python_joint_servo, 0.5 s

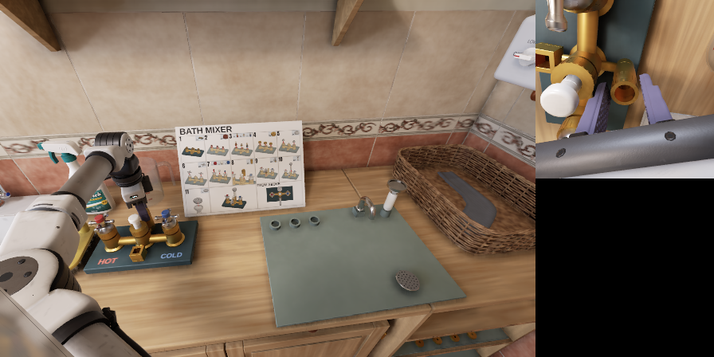R joints -97 97 94 63 82 90 67, 509 592 973, 0 0 -100, 53 84 0, 35. Torso joints 668. Base. Head 28 37. Camera 247 41 1473, 70 37 -61, 47 -88 0
arm.servo_j([-1.692, 1.698, 1.636, 1.096, 1.432, 1.572, 1.164])
arm.gripper.move(0.035)
torso.move(0.668)
base.move(0.000, 0.000, 0.000)
head.move(0.487, 0.651)

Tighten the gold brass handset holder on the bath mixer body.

arm.servo_j([-1.690, 1.702, 1.645, 1.094, 1.422, 1.568, 0.022])
